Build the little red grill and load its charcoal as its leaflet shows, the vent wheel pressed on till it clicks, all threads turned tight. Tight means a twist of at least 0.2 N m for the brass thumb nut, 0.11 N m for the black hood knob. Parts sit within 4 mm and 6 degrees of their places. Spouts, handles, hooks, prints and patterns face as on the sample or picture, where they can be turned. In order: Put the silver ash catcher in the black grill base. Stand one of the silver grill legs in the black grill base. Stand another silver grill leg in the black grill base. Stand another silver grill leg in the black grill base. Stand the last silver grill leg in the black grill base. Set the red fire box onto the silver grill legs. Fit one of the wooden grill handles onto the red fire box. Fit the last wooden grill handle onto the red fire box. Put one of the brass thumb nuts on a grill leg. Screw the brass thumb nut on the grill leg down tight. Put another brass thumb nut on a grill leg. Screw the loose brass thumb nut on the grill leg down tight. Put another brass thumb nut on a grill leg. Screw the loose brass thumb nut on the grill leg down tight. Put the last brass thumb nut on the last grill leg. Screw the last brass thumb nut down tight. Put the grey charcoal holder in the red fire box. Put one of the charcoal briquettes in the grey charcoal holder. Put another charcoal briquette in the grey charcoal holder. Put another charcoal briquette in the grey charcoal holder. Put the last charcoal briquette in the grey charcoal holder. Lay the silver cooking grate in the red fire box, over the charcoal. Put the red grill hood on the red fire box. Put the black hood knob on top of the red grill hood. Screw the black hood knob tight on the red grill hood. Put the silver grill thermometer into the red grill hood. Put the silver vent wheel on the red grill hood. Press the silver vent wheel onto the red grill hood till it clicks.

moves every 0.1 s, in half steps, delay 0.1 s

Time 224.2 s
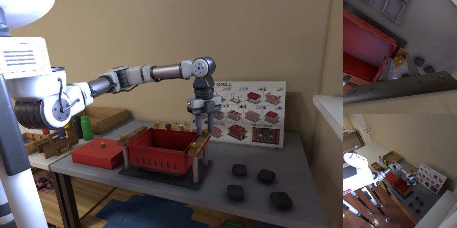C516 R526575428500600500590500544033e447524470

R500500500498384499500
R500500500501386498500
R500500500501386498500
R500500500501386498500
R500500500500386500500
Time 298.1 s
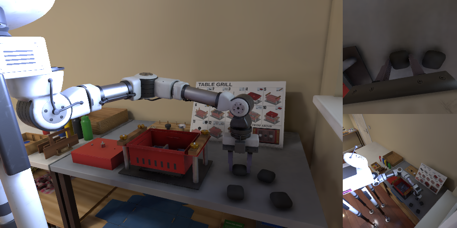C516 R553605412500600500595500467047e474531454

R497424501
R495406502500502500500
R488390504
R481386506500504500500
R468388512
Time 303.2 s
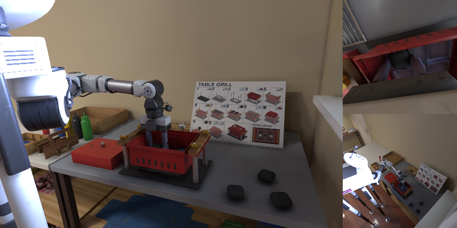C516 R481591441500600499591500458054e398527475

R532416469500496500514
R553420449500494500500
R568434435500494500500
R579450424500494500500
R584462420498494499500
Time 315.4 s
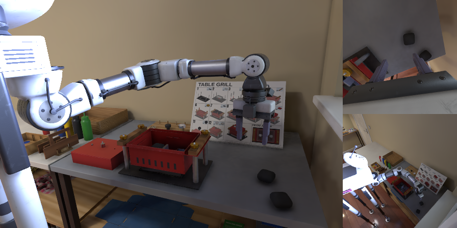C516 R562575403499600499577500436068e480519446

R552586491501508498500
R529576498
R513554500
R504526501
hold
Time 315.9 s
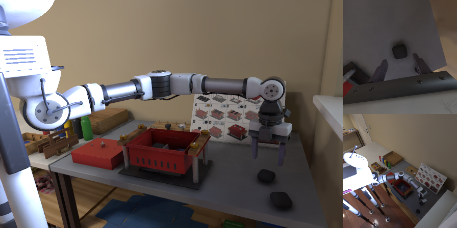C516 R572592401500600499574499433068e489529437

R500502500
hold
hold
R500516500500502500500
R500532500
R500550500
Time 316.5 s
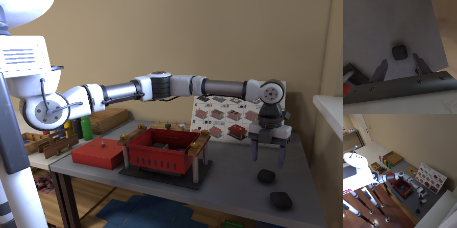C516 R572594401500600499574499433068e489530437

R500554500
R500548500
R500532500
R500516500
hold
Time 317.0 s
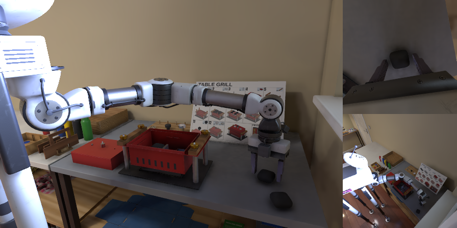C516 R572605401500600499574499432068e489536436

hold
R501500503501500498460
R502500501500500500460
R500500500500500500460
hold
R499500502500500500460
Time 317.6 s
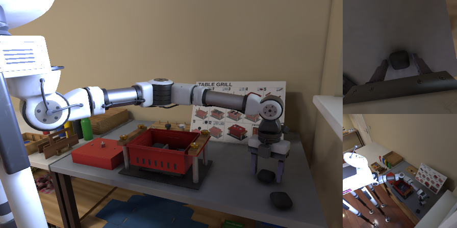C516 R572605401500600499574499432061e489536436

R499500502500500500460
R500500500500500500490
R501500498500500500490
R500500500500500500490
hold
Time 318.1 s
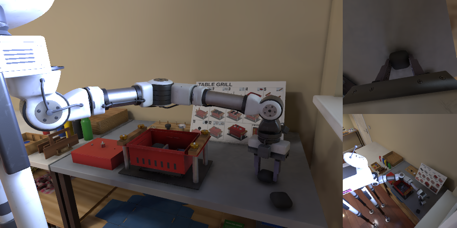C516 R572605401501600499574499432047e489536437

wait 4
R500480500
R496458499
R475436497500496500500
R448428496500492500500
R427422497500490500500
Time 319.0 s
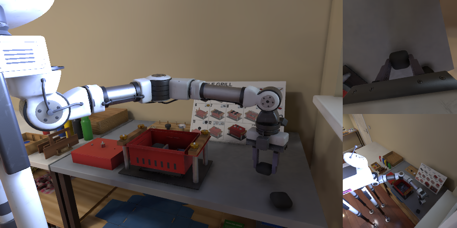C516 R569597401501600499575499434047e488532438

R416424497500488500500
R410428497499488502500
R407430498499488502500e438466552
R405434504499490502500
R404438512499488502500
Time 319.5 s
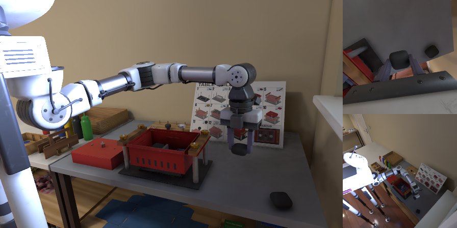C516 R547578400501600500581499441047e475521452

R402444524499488502500
R401452538499488502500
R405466555499490502500
R410478567499488502500
R416492578499488502500
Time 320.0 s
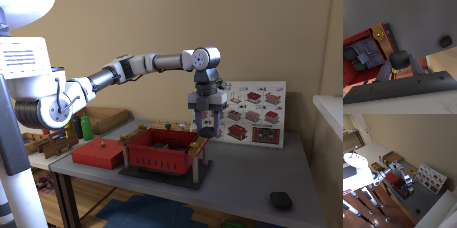C516 R524567410501600500586499449047e455514464

R421500584499488502500
R430512581499490502500
R441522570500492500500
R460528545500494500500
R478528524
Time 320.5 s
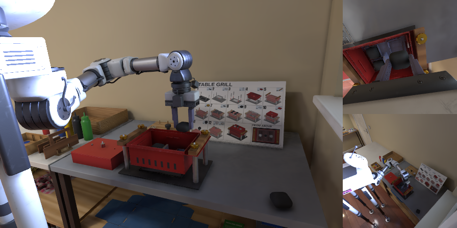C516 R506569429501600499590499457047e429516473

R493518508
hold
hold
R500500500500498500500
hold
hold
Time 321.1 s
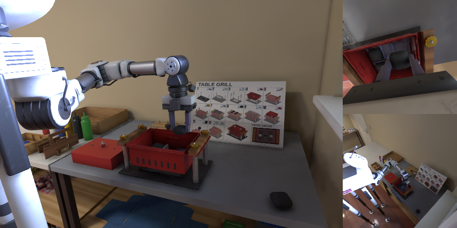C516 R505572430501600499591499458047e425518474

hold
R500516500
R500536500
R501560498
R500572500
R500568500
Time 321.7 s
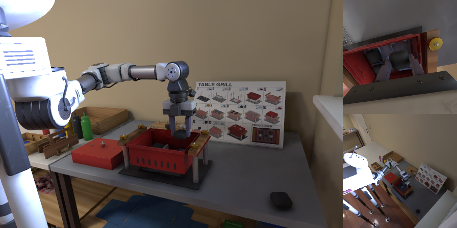C516 R505578430501600499591499459047e425521475

R500556500
R500538500
R500526500
R500518500
R500516500
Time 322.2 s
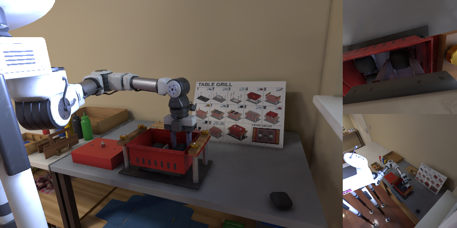C516 R505592430501600499591499459047e426527476

R500510500
hold
hold
R500500500500500500510
R500500500500500500507
hold
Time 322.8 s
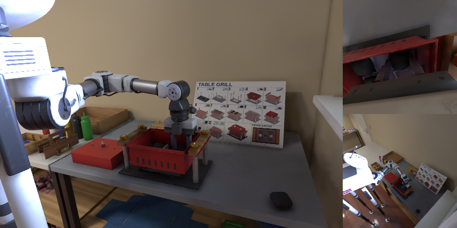C516 R505593430501600499591499459047e426528476

hold
hold
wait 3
R500480500
R501456498
R504424495500496500500
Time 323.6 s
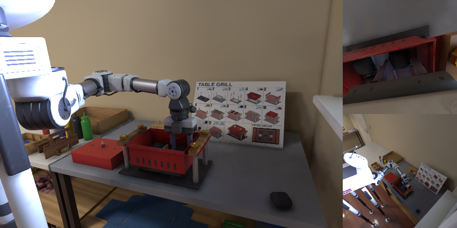C516 R505591430501600499591499459054e426527476

R510406491500492500514
R525398477500488500500
R542406462500488500500
R563432444500488500500
R578464433500488500500
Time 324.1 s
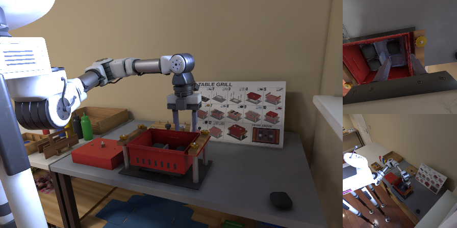C516 R511569425501600499594499466058e431516473

R585500425500488500500
R585524425500490500500
R584538426500490500500
R584544426500488500500
R582548426500488500500
